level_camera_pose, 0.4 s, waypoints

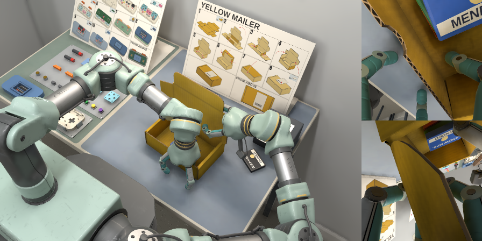R 93 887 718, -59 57 56, -75 -65 -12, 26, tips 0 -18 147, 22 13 146, -18 9 147. L 4 995 601, -4 100 -5, 64 7 76, 77, tips 0 46 146, 41 -23 147, -41 -23 147. Base. Camera 1015, 0 78 63, 100 0 0
R523722430441557556425435488026t500500500i500500500m500500500 L501749400496600495564507576077t500500500i500500500m500500500 B500500500

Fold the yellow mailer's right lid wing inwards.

R524722431440557556425435487022i501501500m508497500 L500751400494600492564510576082t500507501i500499500m499499500 B499500500
